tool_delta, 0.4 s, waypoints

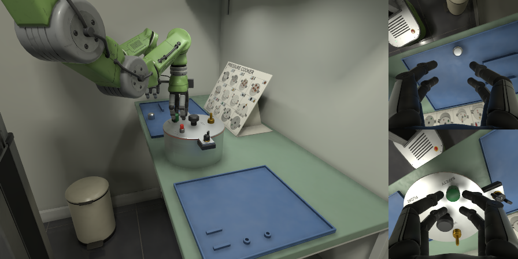R -56 313 841, 0 100 0, 13 0 99, 34, tips 18 -25 147, 18 25 146, -18 20 147, -18 -21 146. L -207 316 1152, 0 100 0, 1 0 100, 61, tips 19 38 146, 18 -39 147, -18 -39 146, -18 39 146. Base. Camera 465, 0 41 91, 100 1 0

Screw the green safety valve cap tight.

R508514496500500390495t500503500i500498500m500502500r500498500 L500500500t500500500i500500500m500500500r500501500 B500500500
